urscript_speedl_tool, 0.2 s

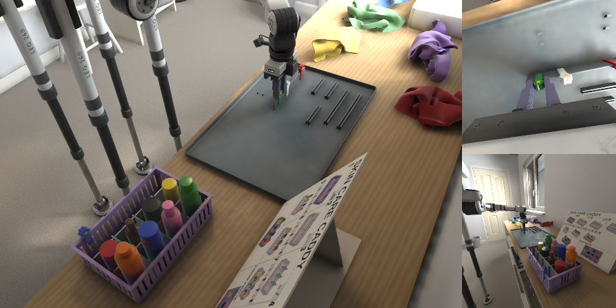R 111 716 926, -1 100 0, 54 0 84, 21. Base. Camera 1554, -3 73 69, 100 5 0

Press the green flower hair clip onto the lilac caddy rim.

speedl(in_tool([0.000, 0.000, -0.086, 0.00, 0.00, 0.00]), a=5)
rq_move(254)
set_base([0.000, 0.000, 0.00])
